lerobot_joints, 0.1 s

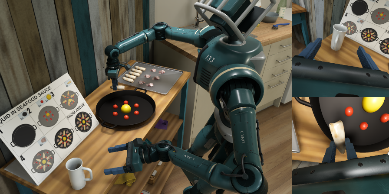R joints 88 37 -99 74 91 -80 38, 555 -243 90, -1 0 -100, 4 100 0, 25. L joints 0 72 -30 124 -24 -42 -88, 496 339 135, 97 1 -25, 2 -100 1, 94. Torso joints 441. Base. Camera 334 1002 871, 3 -83 -56, -100 -4 -1
{"right_j1.pos": 87.7, "right_j2.pos": 37.4, "right_j3.pos": -99.1, "right_j4.pos": 73.8, "right_j5.pos": 91.5, "right_j6.pos": -80.0, "right_j7.pos": 38.4, "right_grip.pos": 23, "left_j1.pos": 0.5, "left_j2.pos": 71.6, "left_j3.pos": -29.6, "left_j4.pos": 124.1, "left_j5.pos": -23.5, "left_j6.pos": -42.2, "left_j7.pos": -87.6, "left_grip.pos": 85, "t1.pos": 441.4, "forward.pos": 0.0, "left.pos": 0.0, "turn_left.pos": 0.0}

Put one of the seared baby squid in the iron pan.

{"right_j1.pos": 86.5, "right_j2.pos": 27.9, "right_j3.pos": -98.2, "right_j4.pos": 67.1, "right_j5.pos": 91.0, "right_j6.pos": -79.9, "right_j7.pos": 38.4, "right_grip.pos": 17, "left_j1.pos": 0.3, "left_j2.pos": 71.3, "left_j3.pos": -29.6, "left_j4.pos": 123.8, "left_j5.pos": -23.9, "left_j6.pos": -42.0, "left_j7.pos": -87.4, "left_grip.pos": 85, "t1.pos": 443.5, "forward.pos": -0.1, "left.pos": 0.0, "turn_left.pos": 0.0}
